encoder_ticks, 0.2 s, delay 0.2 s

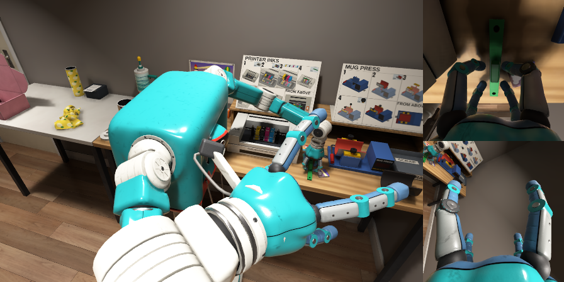R joints 33 65 43 107 -65 85 -122, 361 -398 1456, 61 79 -10, 74 -53 41, 126, tips 0 -73 123, 72 0 123, 0 72 123, -72 0 123. L joints 41 48 -47 73 -117 81 68, 495 376 845, -1 1 -100, 74 67 0, 41, tips 0 27 123, 27 0 123, 0 -27 123, -27 0 123. Torso joints 548. Base. Camera 296 -641 1665, -23 78 -58, 96 27 -1
2425,2793,2540,3266,1314,3012,663,126,0,-73,123,72,0,123,0,72,123,-72,0,123,2513,2592,1511,2883,716,2966,2823,41,0,27,123,27,0,123,0,-27,123,-27,0,123,548,0,0,2048

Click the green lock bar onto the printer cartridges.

2425,2793,2540,3266,1314,3012,662,126,0,-73,123,72,0,123,0,72,123,-72,0,123,2511,2593,1511,2874,718,2961,2813,22,0,16,123,16,0,123,0,-18,123,-16,0,123,548,0,0,2048
